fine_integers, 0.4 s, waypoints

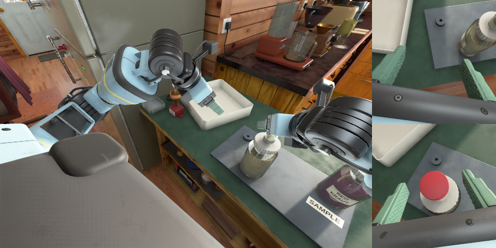R 564 39 248, 62 34 -71, 49 -87 1, 80. L 514 226 282, 60 -26 -76, -50 -86 -10, 80. Base. Camera 167 51 558, 55 45 -70, 63 -78 0
56394,3898,24790,-26496,-6997,-11032,7964,51381,22645,28175,27560,-8007,10502,8037,0,0,0

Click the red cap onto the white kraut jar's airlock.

54979,682,27410,-26619,-7000,-10742,7964,51385,22647,28156,27565,-8002,10487,8037,-3,-4,0
